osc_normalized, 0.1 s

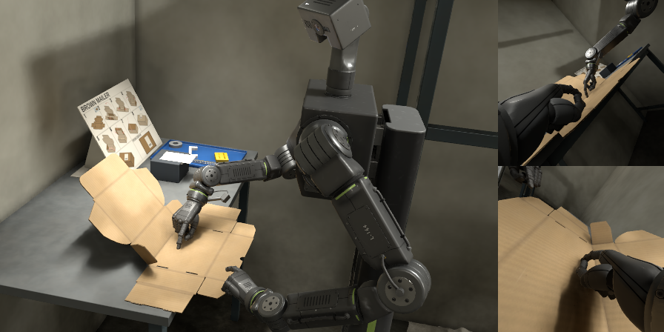R 426 -64 858, 1 17 -99, 37 91 16, 0, tips 28 65 79, 24 94 101, 4 34 54, -8 31 50, -19 32 45. L 249 144 865, 46 -50 -74, -55 49 -67, 0, tips 27 -66 79, 24 -92 101, 4 -33 54, -8 -31 50, -18 -31 46. Base. Camera 82 1271 1699, 12 -91 -39, -98 -16 7

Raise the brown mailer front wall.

[0.000, -0.002, 0.000, 0.000, 0.000, 0.000, 1.00, 0.000, 0.000, 0.000, 0.000, 0.000, 0.000, 0.000, 0.000, 0.000, 0.000, 0.000, 0.000, 0.000, 0.000, 0.000, -0.058, -0.084, -0.066, -0.017, -0.032, -0.017, 1.00, 0.000, 0.000, 0.000, 0.000, 0.000, 0.000, 0.000, 0.000, 0.000, 0.000, 0.000, 0.000, 0.000, 0.000, 0.000, 0.000, 0.000, 0.000]
